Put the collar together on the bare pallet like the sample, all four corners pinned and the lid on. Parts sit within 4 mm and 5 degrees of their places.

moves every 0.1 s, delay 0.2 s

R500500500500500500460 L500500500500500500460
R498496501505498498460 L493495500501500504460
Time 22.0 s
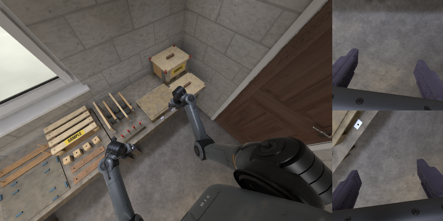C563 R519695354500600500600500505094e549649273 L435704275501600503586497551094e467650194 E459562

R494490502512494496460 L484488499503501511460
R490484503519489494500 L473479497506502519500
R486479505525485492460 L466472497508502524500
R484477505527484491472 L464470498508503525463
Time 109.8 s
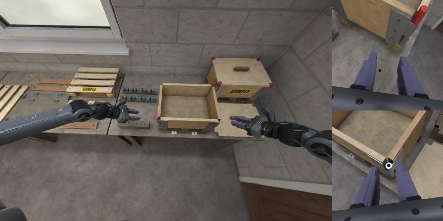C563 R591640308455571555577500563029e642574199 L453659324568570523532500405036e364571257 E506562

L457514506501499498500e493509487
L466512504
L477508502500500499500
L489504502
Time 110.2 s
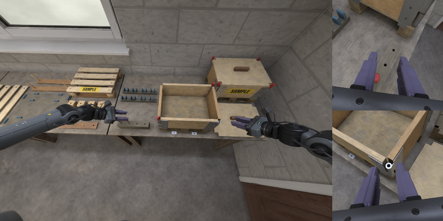C563 R591640308455571555577500563029e642574199 L432666326570568524532500405036e360574250 E506562

hold
hold
hold
L500499500
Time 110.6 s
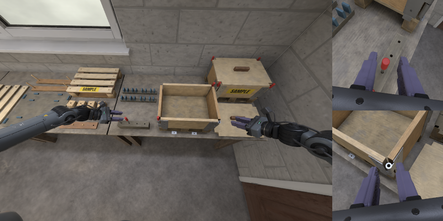C563 R591640308455571555577500563029e642574199 L426668327570567524532500405036e360575249 E506562

hold
hold
L501499500
hold
hold
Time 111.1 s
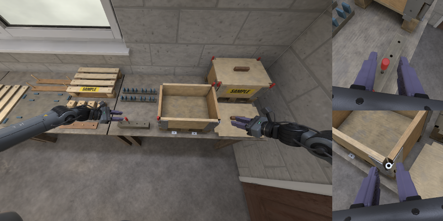C563 R591640308455571555577500563029e642574199 L426668327570567524532500405036e360575249 E506562

hold
L502506501
L505512502
L507517503500499500500
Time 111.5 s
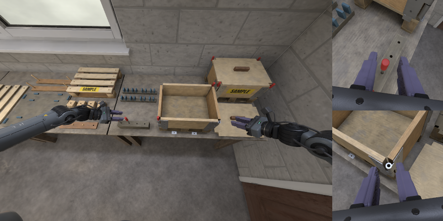C563 R591640308455571555577500563029e642574199 L426668327570567524532500405036e360575249 E506562

L508520503500499500464
L507518502
L505513502
L502507501
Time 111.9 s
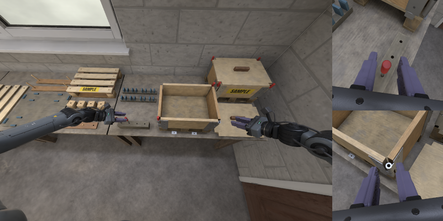C563 R591640308455571555577500563029e642574199 L429675328570567524532500405036e363578253 E506562

hold
hold
hold
hold
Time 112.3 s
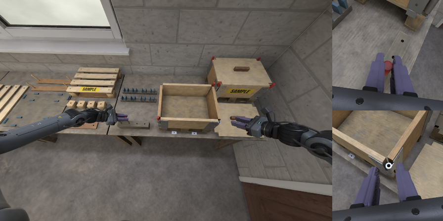C563 R591640308455571555577500563029e642574199 L430678328570567524533500405015e364580255 E506562

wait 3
L500500501
hold
hold
L499490501
L499477501
L500464501
L501457502
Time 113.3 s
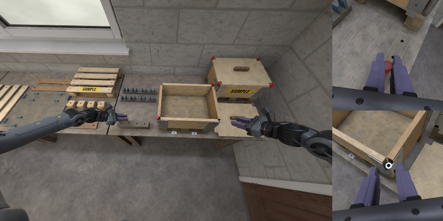C563 R591640308455571555577500563029e642574199 L430677328570567524533500405015e363579255 E506562

L504461505
L510467510500499500500
L520470520500497499500
L528470529500495499500e510491520
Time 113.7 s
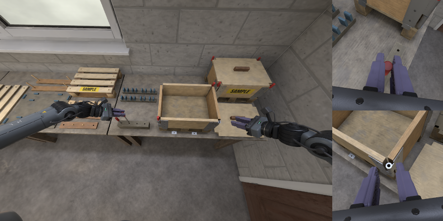C563 R591640308455570555577500563029e642574199 L431660329570567524533500406015e360573249 E506562

L532472533500495500500
L532474535501495500500
L532476535501494500500
L533476535500494500500
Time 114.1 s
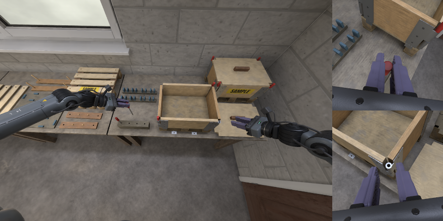C563 R591640308455571555577500563029e642574199 L442647341569567528538500408015e364569257 E506562

L533477535500495500500
L533477535501495500500
L533476535501494500500
L533477535500494500500
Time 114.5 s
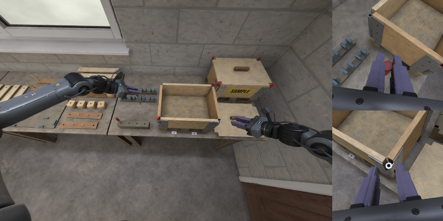C563 R591640308455571555577500563029e642574199 L455638355567567534545500411015e374567269 E506562

L534477536501494499500e534490524
L534478535501494499500
L533479535500495500500
L533481535500495500500
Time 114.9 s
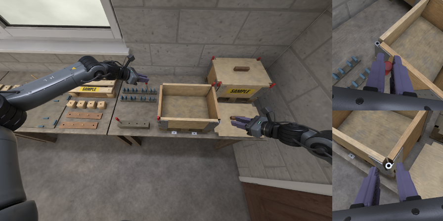C563 R591640308455571555577500563029e642574199 L471626372563566540553500416015e389563280 E506562

L531486533501494500500
L527493528501495500500
L517503518
L507510508500499500500
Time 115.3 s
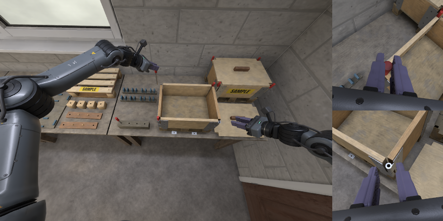C563 R591640308455571555577500563029e642574199 L486618388560566545560500420015e408561290 E506562

L500508503
hold
hold
hold
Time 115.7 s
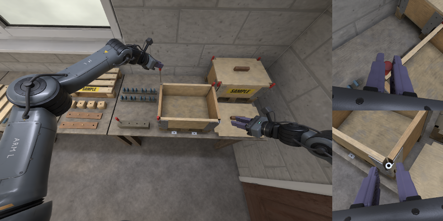C563 R591640308455571555577500563029e642574199 L491620393559566547562500422015e416563292 E506562

hold
hold
L501507499
L501515499
L501518499
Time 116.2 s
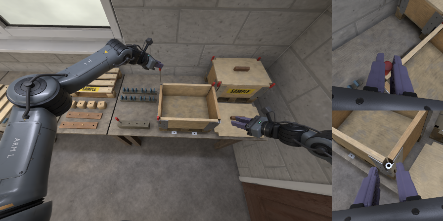C563 R591640308455571555577500563029e642574199 L491620393559566547562500422015e416563292 E506562

L500517500
L500518500
L500519500
L500523500
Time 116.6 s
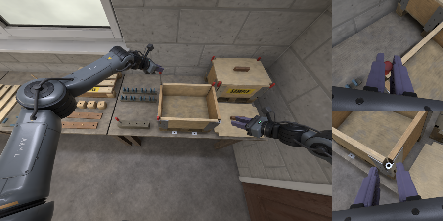C563 R591640308455571555577500563029e642574199 L491628393559566547562500422015e417567292 E506562

L500526500
L500524499
L500520500
L500521500
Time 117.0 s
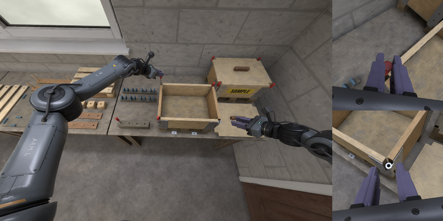C563 R591640308455571555577500563029e642574199 L491639393559566547562500422015e418572293 E506562

L500523500
L499525500
L500525500
L501520500
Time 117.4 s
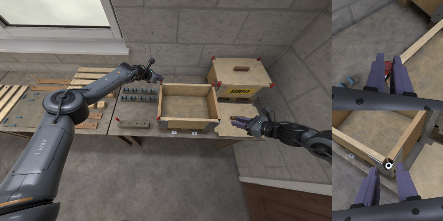C563 R591640308455571555577500563029e642574199 L491647393559566547562500422015e421578293 E506562

L500513500500500500515
L499505500
hold
hold
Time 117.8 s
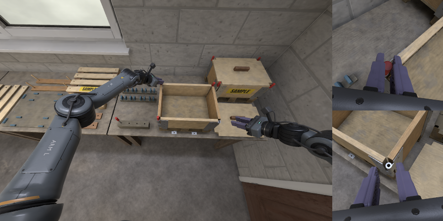C563 R591640308455571555577500563029e642574199 L491656393559566547562500421015e424584292 E506562

hold
hold
hold
hold
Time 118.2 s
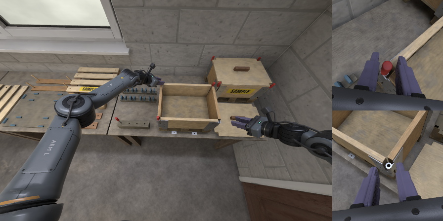C563 R591640308455571555577500563029e642574199 L491656393559566547562500421030e424584292 E506562

hold
hold
L501500500
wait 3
R507500495500501500500 L500492500
R515500489500503500500 L498484498500499500500
R525500482500504500500 L490484492500497500500
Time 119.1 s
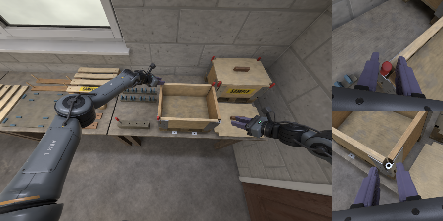C563 R591640308455571555577500563029e642574199 L491656393559566547562500421030e424584292 E506562

R533500476500505500500 L480489484499496501506
R536500472500506500500 L470496475499494501500
R536500472500506500500 L463501469500492500500
R536501473500506500500 L460507466500492500500
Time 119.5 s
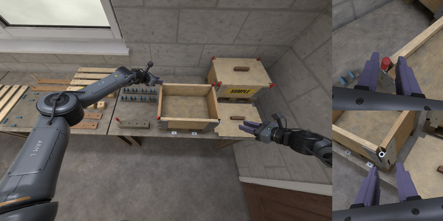C563 R602640300459571557581500559029e642564190 L486650389557566549565500424030e413579291 E506562

R534501475500506500500 L461509466499492500500e455497477
R527500481500504500500 L462510466499492500500e459498475
R517500488500502500500 L461510467500492500500e461500472
R508501494e499498495 L460511467500492500500e464501471
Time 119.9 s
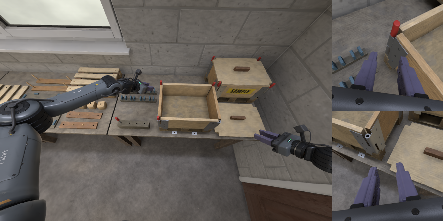C563 R617640288464571561586500551029e639550181 L469652374550567556574500433036e391577282 E506562

R503501499500501500500 L460511467499492500500
R500500501 L461511467499492500500
L461511467500491500500
L461511467500491500500
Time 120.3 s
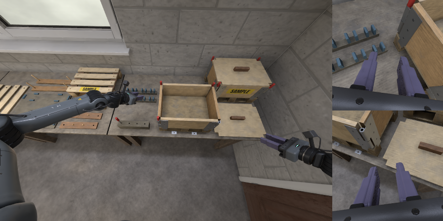C563 R622641285465570562587500549029e638548178 L452657359542567561582500443036e374577268 E506562

L460511467500492500500
R500500500 L460511467500492500500
L461511467499492500500
L461510467499492500500
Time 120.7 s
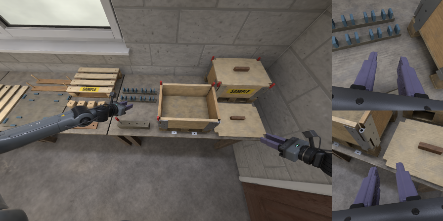C563 R622640285466571562587500549029e638548178 L437661346535567566588500453036e362578253 E506562

L463510468500492500500
L471508475500493500500
L481505484500496500500
L491502493500498500500
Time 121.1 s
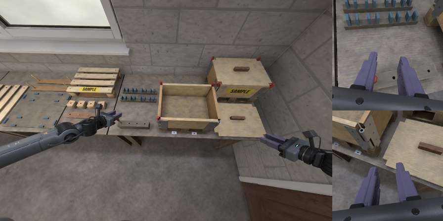C563 R622640285465571562587500549029e638548178 L417666330525567569594500466036e354577236 E506562

L497501498
hold
hold
L501506503
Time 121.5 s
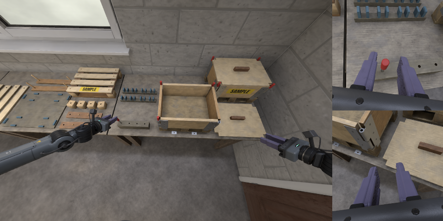C563 R622640285466571562587500549029e638548178 L412668325522567570595500470036e353576231 E506562

L501512505
L502517507
L502519508500500500464
L502517508
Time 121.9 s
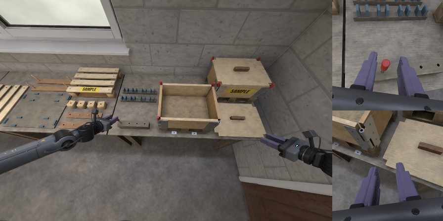C563 R622640285466571562587500549029e638548178 L412671326522568570595500470036e354577233 E506562

L501512505e505502513
L501506502e503500508
L500501502
hold
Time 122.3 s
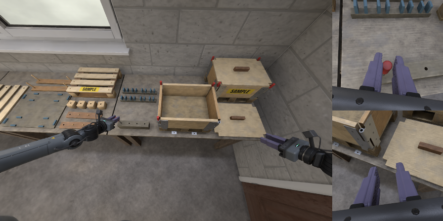C563 R622640285466571562587500549029e638548178 L413678329522567570595500470016e356580240 E506562

hold
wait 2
L499490500
L499478500
L500465501
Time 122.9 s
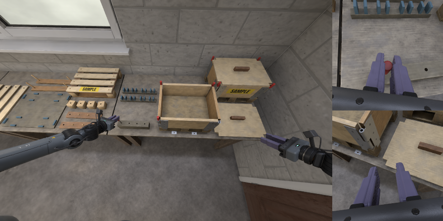C563 R622640285466571562587500549029e638548178 L413677329522568570595500470015e356580240 E506562

L501458500
L506459500500502500500
L513463499500503500500
L523464499500505500500
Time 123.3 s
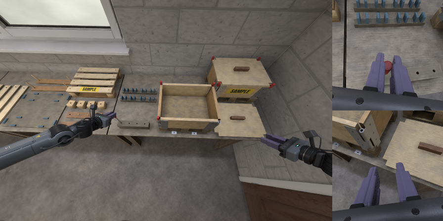C563 R622640285465571562587500549029e638548178 L413661329522568570595500470015e353575233 E506562

L532463498500506500500
L538463498500507500500
L540464498500508500500
L540465498500508500500
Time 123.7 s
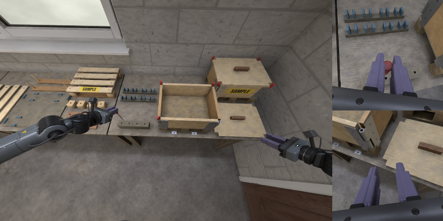C563 R622640285466571562587500549029e638548178 L425645329527568568593500463015e353572231 E506562

L540465497500508500500
L541466497500509500500e510488526
L542468498500509500500
L543470498500508500500
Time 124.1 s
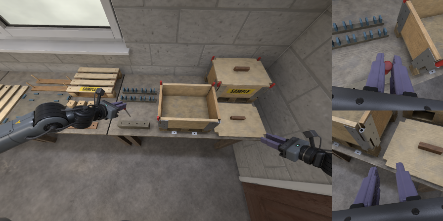C563 R622640285466571562587500549029e638548178 L442629327536568565587500451015e355570239 E506562

L545472497499509500500
L547474496499510500500
L548477497500510500500e524485533
L550481496500510500500e529484534
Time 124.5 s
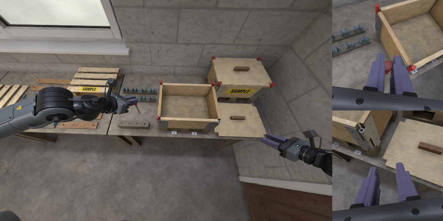C563 R622640285466571562587500549029e638548178 L462616326544568559580500440015e362564253 E506562

L551484496500510500500e530485532
L552488496500510500500e531488530
L553491496500511499500e535491529
L553495495500511500500
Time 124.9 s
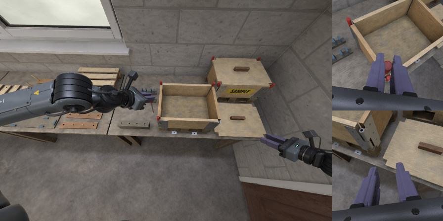C563 R622640285466571562587500549029e638549178 L484609325552568551569500428015e374558268 E506562

L552497495501511500500
L552499496501511500500
L553499496500510500500
L553499495500510500500e542496518
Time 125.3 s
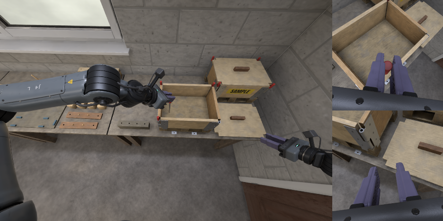C563 R622640285466571562587500549029e638548178 L508607323560568542556501417015e391555281 E506562

L553500495500511500500e542497515
L552500495500511499500e543500513
L552500495500511499500e545501511
L552500496500511500500
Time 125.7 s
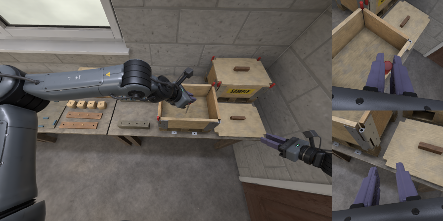C563 R622640285466571562587500549029e638548178 L532606321566568531542501409015e410553289 E506562

L552500496500511500500
L552500495500510500500
L552502495500510500500
L551506495501510500500
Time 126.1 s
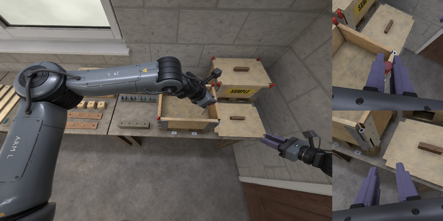C563 R622641285466571562587500549029e638548178 L552607319570569520528500404015e430554293 E506562

L550510495501510500500
L544517496500509500500
L535524497500507499500
L521525499500504499500
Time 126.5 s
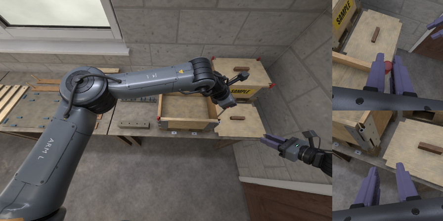C563 R622641285466571562587500549029e638548178 L578611317572569508510501401015e453556291 E506562

L507521500500502500500
L500512501
hold
hold
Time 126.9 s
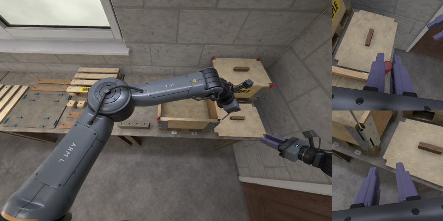C563 R622641285466571562587500549029e638548178 L586620316573569503504500400015e465562289 E506562

L500500500
L500501500
L499507500
L499514500
L499517500
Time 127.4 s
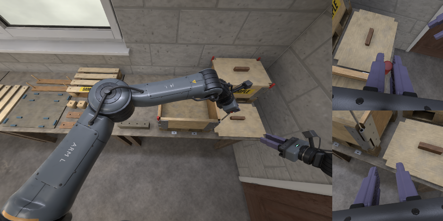C563 R622641285466571562587500549029e638548178 L586621316573569504504501400015e465563289 E506562

L499517499
L500517500
L500520500
L500524500
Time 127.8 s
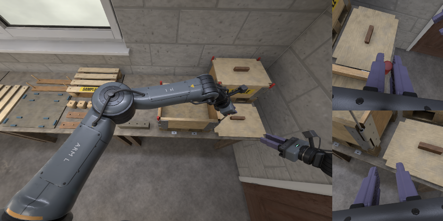C563 R622641285466571562587500549029e638548178 L586628316573569504504501400015e464567289 E506562

L500526500
L500523500
L500521500
L500520500
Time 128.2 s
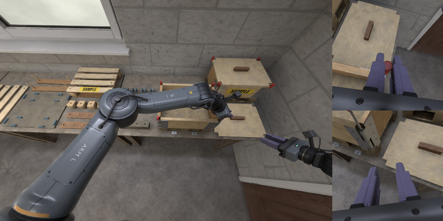C563 R622641285466571562587500549029e638548178 L586638316573569504504500400015e466573288 E506562

L500522500
L500525500
L500526500
L500520500
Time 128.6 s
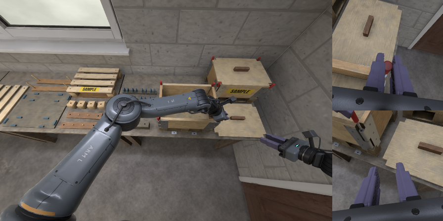C563 R622641285466571562587500549029e638548178 L586648316573569504504501400015e467578287 E506562

L500512500500500500515
L500505500
hold
hold
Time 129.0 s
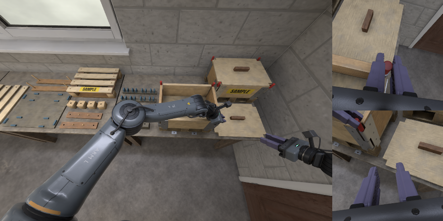C563 R622641285466571562587500549029e638548178 L586656316573569504504500400015e469584286 E506562

hold
L500500500
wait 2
L500491500
L499481500
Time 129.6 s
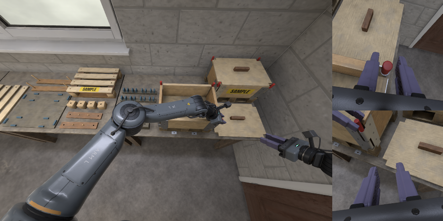C563 R622641285466571562587500549029e638548178 L586657316573569504504500400030e469584286 E506562

L494470500
L489464500
L488470500
L491480500
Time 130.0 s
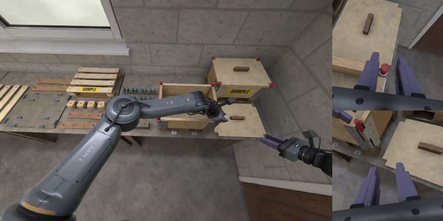C563 R622641285466571562587500549029e638548178 L584647316573569504505501400030e466579288 E506562

L495490499
hold
hold
hold
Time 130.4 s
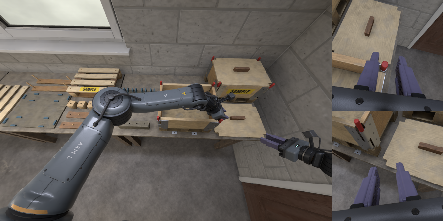C563 R622641285466571562587500549029e638548178 L580639316573569504505501400030e460573290 E506562

B500500498
B500500493
B501500485
B501501476
B501501468
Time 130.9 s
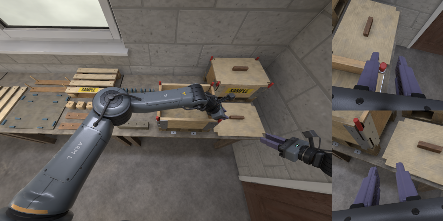C563 R622641285466571562587500549029e638548179 L580639316573569504504500400030e460573290 E506562

B501501462
B502501455
B502501448
B502501442
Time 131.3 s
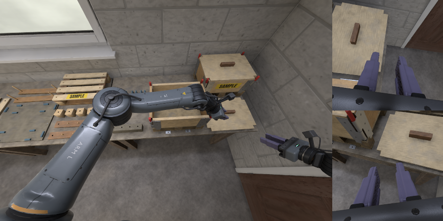C563 R622641285466571562587500549029e638548181 L580639316573569503504500400030e458573290 E506562

B502502437
B502502432
B503502428
B503502425
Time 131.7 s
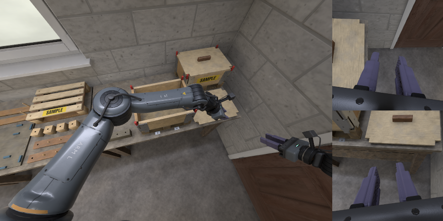C563 R622641285466571562587500549029e638548182 L581639316573569503504500400030e458573289 E506562

B503502422
B503502421
B503502420
B503502419
